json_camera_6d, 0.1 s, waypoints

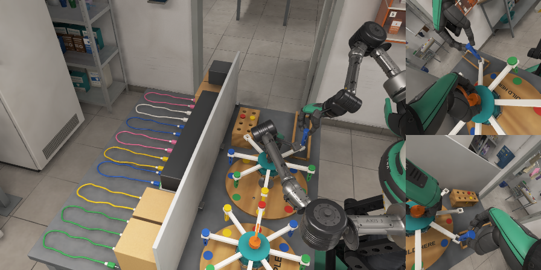R 378 -20 1190, 0 73 69, -48 -60 64, 15, tips 15 30 124, 24 59 125, 6 61 125, -10 43 55, -22 42 50. L 251 76 1181, -1 73 68, -54 57 -62, 23, tips 15 -25 124, 20 -62 125, 4 -63 125, -12 -57 122, -28 -60 109. Base. Camera 1023, -1 -73 -68
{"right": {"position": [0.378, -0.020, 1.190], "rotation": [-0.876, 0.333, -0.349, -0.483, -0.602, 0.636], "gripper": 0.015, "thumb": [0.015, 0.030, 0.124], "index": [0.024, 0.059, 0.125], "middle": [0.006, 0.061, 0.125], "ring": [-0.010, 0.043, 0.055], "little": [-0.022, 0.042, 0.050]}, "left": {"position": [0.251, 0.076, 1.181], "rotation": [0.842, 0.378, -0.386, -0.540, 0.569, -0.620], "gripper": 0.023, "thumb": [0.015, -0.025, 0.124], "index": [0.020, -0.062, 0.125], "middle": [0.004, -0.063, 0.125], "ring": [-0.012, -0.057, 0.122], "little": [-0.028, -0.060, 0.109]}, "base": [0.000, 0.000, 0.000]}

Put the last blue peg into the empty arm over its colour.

{"right": {"position": [0.372, -0.017, 1.191], "rotation": [-0.876, 0.334, -0.348, -0.483, -0.600, 0.638], "gripper": 0.001, "thumb": [0.016, 0.048, 0.118], "index": [0.022, 0.051, 0.122], "middle": [0.005, 0.052, 0.121], "ring": [-0.010, 0.043, 0.055], "little": [-0.022, 0.042, 0.050]}, "left": {"position": [0.250, 0.087, 1.190], "rotation": [0.843, 0.367, -0.394, -0.538, 0.562, -0.628], "gripper": 0.009, "thumb": [0.020, -0.063, 0.108], "index": [0.020, -0.041, 0.117], "middle": [0.004, -0.052, 0.121], "ring": [-0.012, -0.057, 0.122], "little": [-0.027, -0.060, 0.109]}, "base": [0.000, 0.000, 0.000]}
